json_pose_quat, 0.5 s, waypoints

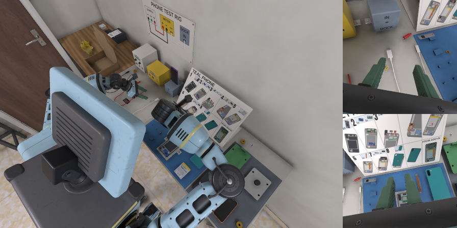R 536 -63 283, 62 -9 -78, -15 -99 0, 20. L 576 305 118, 51 -44 -74, -64 -77 1, 54. Base. Camera 191 -296 945, 38 37 -85, 64 -77 -5
{"right": {"position": [0.536, -0.063, 0.283], "rotation": [0.025, 0.942, -0.068, 0.328], "gripper": 0.020}, "left": {"position": [0.576, 0.305, 0.118], "rotation": [0.128, 0.877, -0.315, 0.340], "gripper": 0.054}, "base": [0.000, 0.000, 0.000]}

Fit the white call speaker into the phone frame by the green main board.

{"right": {"position": [0.585, -0.145, 0.322], "rotation": [0.019, 0.950, -0.059, 0.306]}, "left": {"position": [0.576, 0.306, 0.118]}, "base": [0.000, -0.001, 0.000]}
